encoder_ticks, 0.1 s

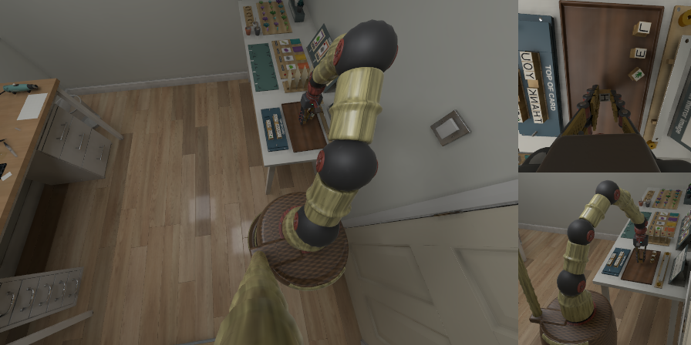R joints 23 28 25 87 0 38 -22, 600 -236 56, 1 -1 -100, -1 -100 1, 21. Torso joints 203. Base. Camera 34 174 869, 35 -9 -93, -25 -97 0
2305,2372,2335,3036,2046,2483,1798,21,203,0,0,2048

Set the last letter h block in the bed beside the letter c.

2280,2352,2324,3041,2028,2509,1847,12,203,0,0,2048
